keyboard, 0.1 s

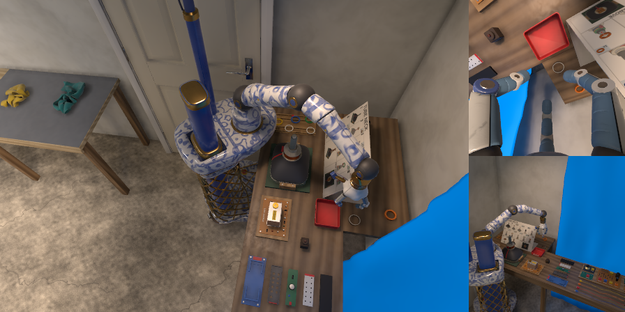R 369 1120 478, 1 100 0, 93 -1 37, 60, tips 0 -38 146, 32 19 146, -33 19 146. Base. Camera 1366, -7 84 53, 100 8 0

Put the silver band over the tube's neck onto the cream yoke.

> d12 f20 s3 e1
